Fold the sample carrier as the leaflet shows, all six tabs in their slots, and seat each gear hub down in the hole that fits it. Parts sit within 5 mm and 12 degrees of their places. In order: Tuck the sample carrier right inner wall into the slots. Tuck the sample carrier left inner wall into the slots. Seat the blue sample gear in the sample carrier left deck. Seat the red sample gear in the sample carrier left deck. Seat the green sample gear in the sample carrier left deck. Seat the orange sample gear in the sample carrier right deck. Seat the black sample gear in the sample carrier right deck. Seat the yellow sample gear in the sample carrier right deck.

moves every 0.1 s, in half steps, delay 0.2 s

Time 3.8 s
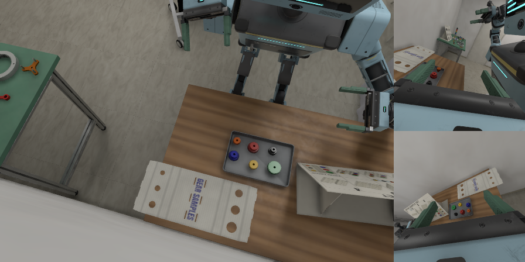C569 R501649368503550413409537518110e444648462 L604687341402507520519487597110e684743372

hold
B500498499
B500492497
B500484493
B500477490
B499472488
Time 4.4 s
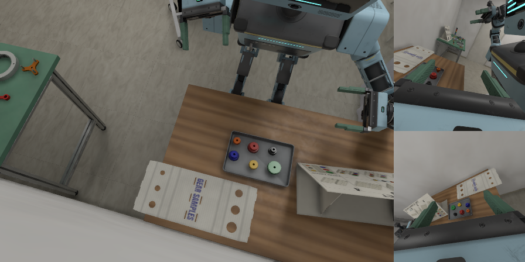C569 R498649369502550413409537519110e441648464 L600687342402506521520487597110e680743372

B499469488
B500469488
B500472488
B500477490
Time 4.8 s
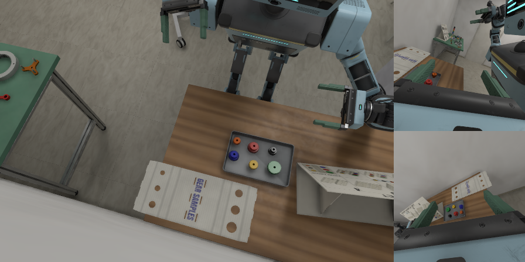C569 R481649377499550413410537523110e429648473 L583687345403507525524487596110e664743372

B500483493
B500491496
hold
hold
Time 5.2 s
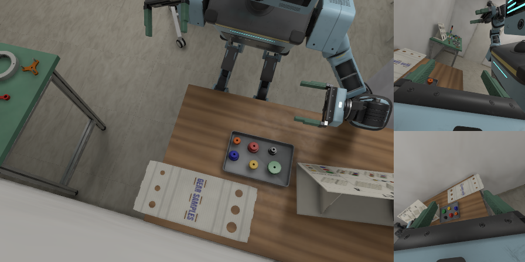C569 R472649381497550413411538525110e422648479 L572687348404507527526487596110e655743372

B500500500
R496500501
R490498502
R486496503500502500500
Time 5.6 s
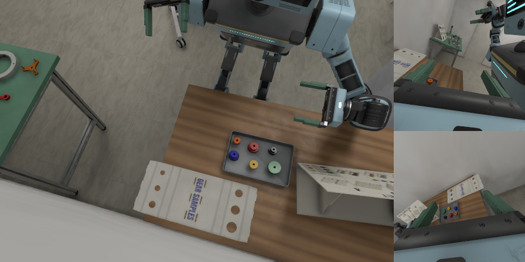C569 R472649381497550413411537525110e422648479 L572687347404507527526487596110e655743372

R478494504
R469492508497504499500e494518517
R459490512497504499500e495520521
R454490514500504500500e491526521
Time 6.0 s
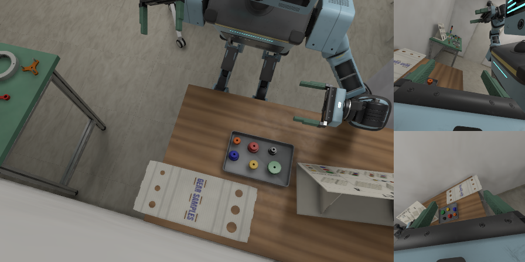C569 R467648382495549413411538526110e421651482 L572687347404507527526487596110e655743372

R448492514499504498500e488532520
R442492517499504498500e488536520
R439494520499502498500e488542520
R437500521e486550519
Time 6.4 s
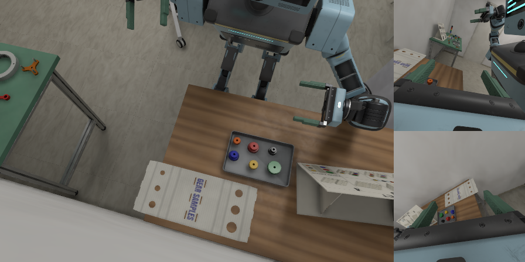C569 R456646386493549413412539528110e419658486 L572687347404507527526487596110e655743373

R433504522501500497500e485554517
R433510520500498496500e487556511
R435516519500494496500e485566506
R440520517500490496500e486566497
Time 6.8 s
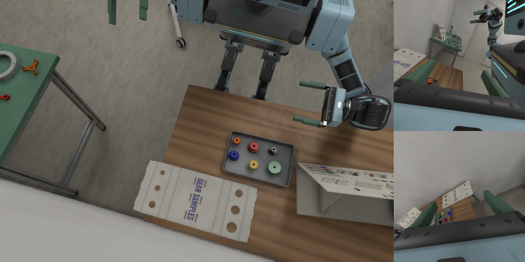C569 R441647391496548413413541527110e416670490 L572687347404507527526487596110e655743372

R444528511500488496500
R453534506500484496500
R462538498500478496500e488570470
R472540490499472496500e490570459
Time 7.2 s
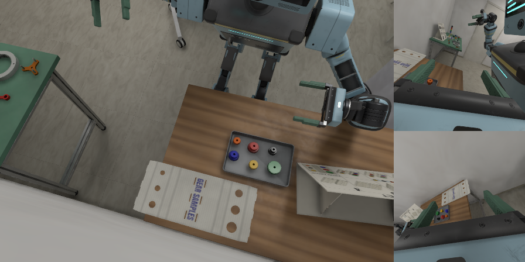C569 R429652394506548413412544518110e412686488 L572687347404507527526487596110e655743372

R482542477499468498500e491566445
R486546460500470494500e495556438
R483544442501478487500e498548430
R482550428505486479500e501540426
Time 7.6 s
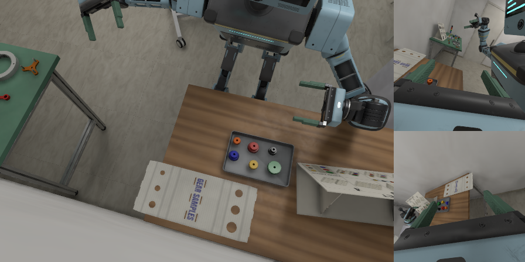C569 R424661389528547416412547497110e410701476 L572687347404507527526487596110e655743372

R484554416508490477500e504534429
R489558407510494477500e507526431
R498562404513496480500
R508566400517496483500
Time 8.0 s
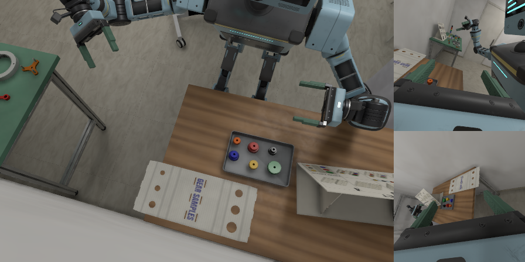C569 R421673371543545422422562492110e411709460 L572687347404507527526487596110e655743372

R519566400518496484500e514508428
R527566401519496488500e517500429
R535566404519496494500e519494428
R543566408521496498500e523490427
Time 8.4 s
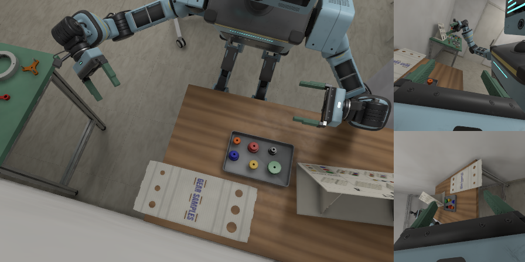C569 R424688349552550431430571498110e414710443 L572687347404507527526487596110e655743372

R548564414520496503500e525486428
R548560421519496505500e528480431
R547558428519496510500e530476434
R545554435519498514500e531472438
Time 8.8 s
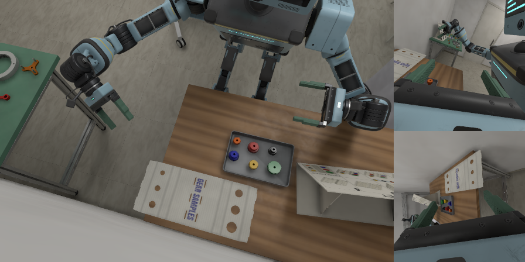C569 R435702329555560442429570506110e419707426 L572687347404507527526487596110e655743372

R542548443517498517500e533470442
R536542449516500519500e532466446
R529538454515500522500e535466452
R522530459513500523500e536464456
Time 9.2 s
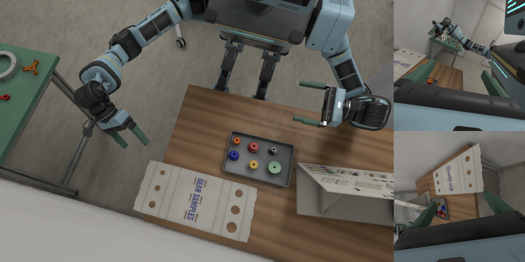C569 R444713316548574453421560514110e426700413 L572687347404507527526487596110e655743373

R516524464511502523500e534462461
R507518469510502524500e534464465
R500512474508502525500e532464468
R497506477508504525500e532466472
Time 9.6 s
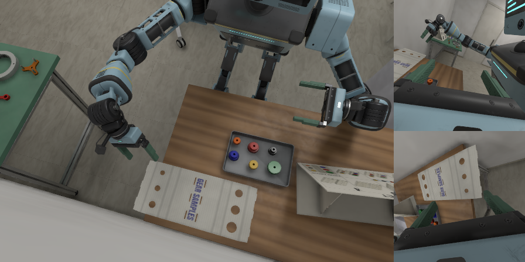C569 R448719307534585460412543519110e434692403 L572687347404507527526487596110e655743372

R494500479505504524500e531472479
R491496482503504523500e525472482
R488492485502504521500e522472485
R487490488503504518500e524472484
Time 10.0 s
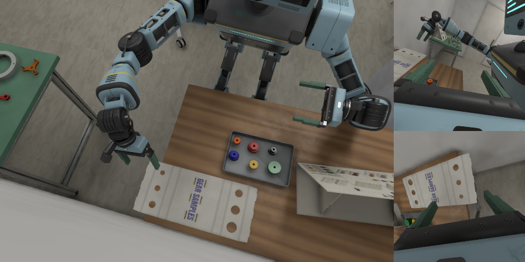C569 R446720302516592464406526523110e441685398 L572687347404507527526487596110e655743372

R487486488502504516500
R490488491501504514500
R491488493501502513500
R491490495500502511500
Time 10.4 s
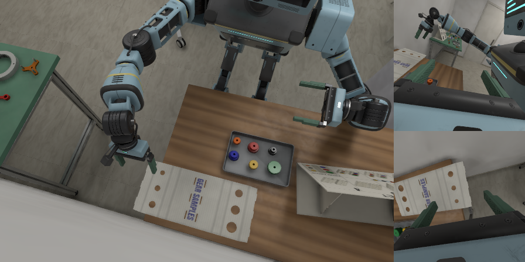C569 R444717300503594465404513526110e446680395 L572687347404507527526487596110e655743372

R492492497499502509500
hold
R499498498
hold
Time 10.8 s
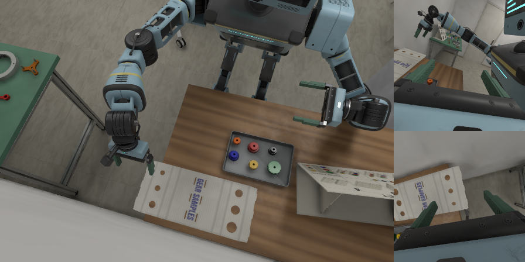C569 R442716299497594465404507527110e447679394 L572687347404507527526487596110e655743372

hold
hold
Le509492505
Le534474510
Le557456514
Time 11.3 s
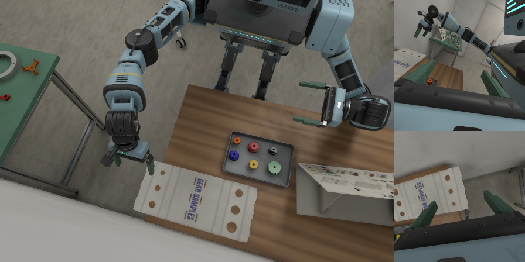C569 R442715299497594465404507527110e448678394 L572687347404506527526487596110e655742373

Le562448514
Le556444517
Le552442516
Le546440514
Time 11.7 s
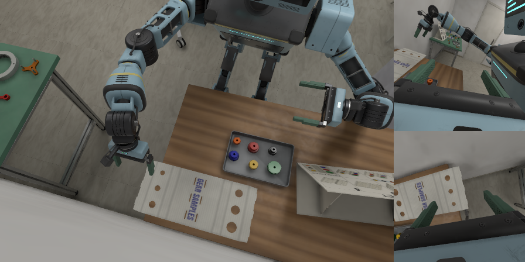C569 R442715299497594465404507527110e448678394 L572687348404507527526487596110e668731375

Le541438512
L502500499e537436513
Le533436513
Le525440509
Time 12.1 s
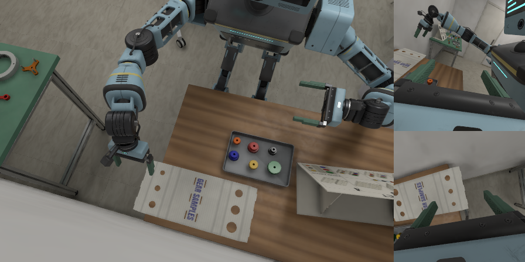C569 R442716299497594465404507527110e448678394 L572687348404507527526486596110e677717378

Le520442507
Le519448510
Le514452507
Le511458506
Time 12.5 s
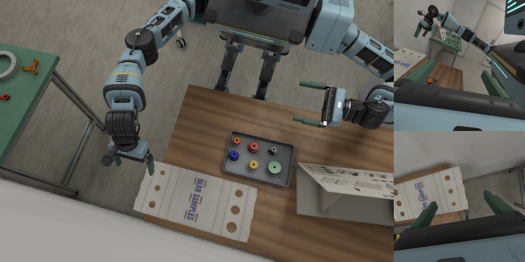C569 R442716299497594465404507527110e448678394 L572687347404506527526486596110e682705380

Le505466502
Le506474504
hold
Le503484501
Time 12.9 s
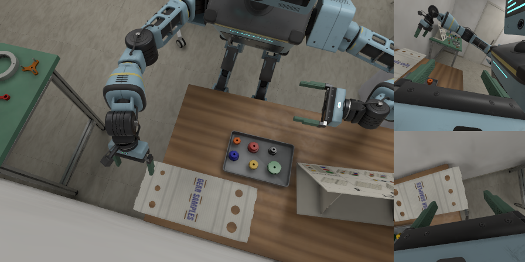C569 R442715299497594465404507527110e448678394 L572687347404506527526486596110e684697381

hold
Le503486501
hold
L502498499
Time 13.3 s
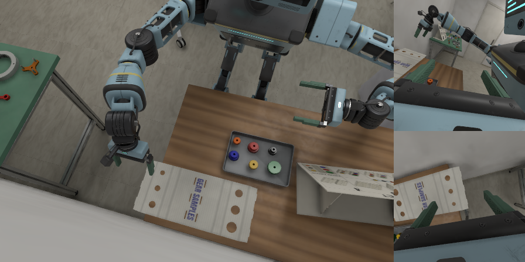C569 R442715299497594465404507527110e448678394 L572687348404506527526486596110e684694381

hold
hold
hold
hold
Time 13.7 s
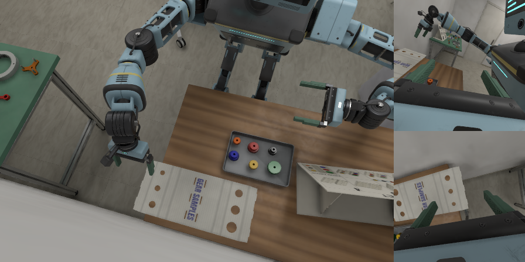C569 R442715299497594465404507527110e448678394 L572687347404506527526486596110e684694381

hold
L472510479507494491491
L443518458516488481482
L431518450521484477500
L433516451523482476490
L435516450523482476500
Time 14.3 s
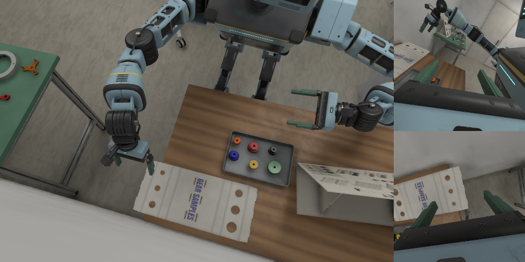C569 R442716299497594465404507527110e448678394 L562690340404516521517474595092e677700371

L435518450522482474491
L435520450522480474500
L436520452522480474491e442476446
L438520452522482474500e433470445
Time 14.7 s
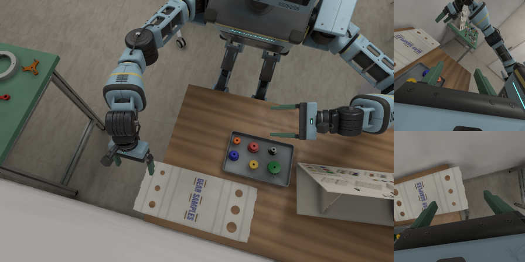C569 R442715299497594465404507527110e448678394 L547694330406531513498457590073e664700358

L438518452522480474491e433472451
L437518450522476479500e434470457
L438518447519472482491
L438520447517470483500
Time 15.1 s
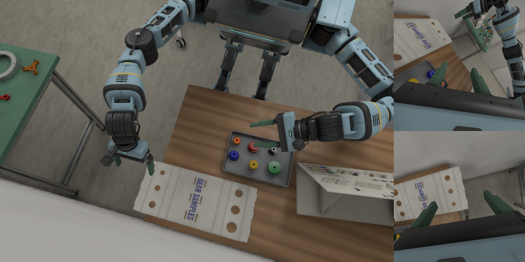C569 R442715299497594465404507527110e448678394 L533698320412547506476445580055e649694347

L441520448517468483491
L443520447517468483500
R500500500500500500486 L442520446517470483490
L446524444517470483500
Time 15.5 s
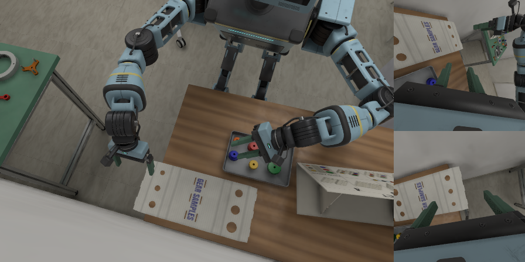C569 R442715299497594465404507527110e448678394 L519702308419558493452440564037e633688341

R498500501500500500483 L449526443517470483491
L453528441517470483500
R500500500501500502486 L459530439517468483491
L468530440518468484500
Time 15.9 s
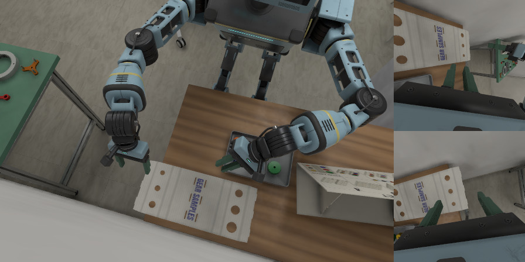C569 R442715299497594465404507527083e448678394 L507708296430570485432441543018e614683338

R500500500500500500487 L476530445516472485492
L481524458509484490500
L486516471
L496510484
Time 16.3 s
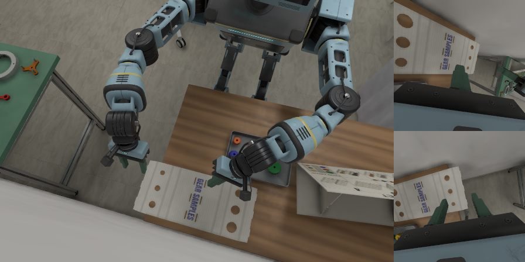C569 R442716299497594465404507527057e448678394 L500714285441579482420445523000e595682339

L500504494
hold
hold
R500502500 L500502500
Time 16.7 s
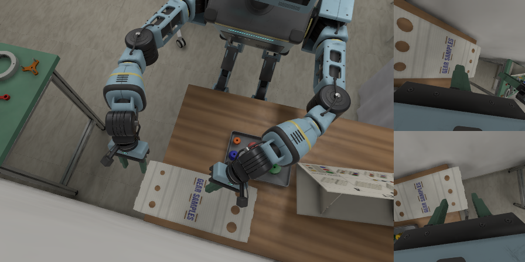C569 R442715299497594465404507527057e448678394 L500715283441579481419445523000e593682340

R500512500e499512498 L500510500e504508499
R500528500e495528498 L500526500e504526494
R499542498502500499500e490540497 L499544498e503542492
R499550498e488548498 L499554498502500499500e504554490
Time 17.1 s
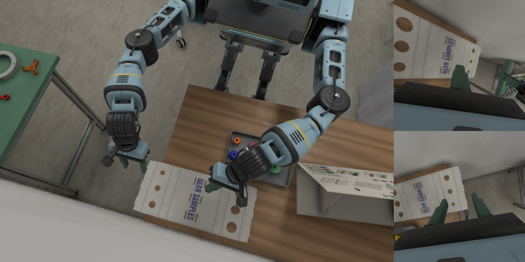C569 R442720299497594466404507527057e447681394 L500719283441579481419445523000e593685339

R500554500e485552500 L500552500e504556490
R500544500e485544500 L500542500e507548491
R500538500e487542499 L500538500e507544491
R500536500e488542498 L500536500e507544491
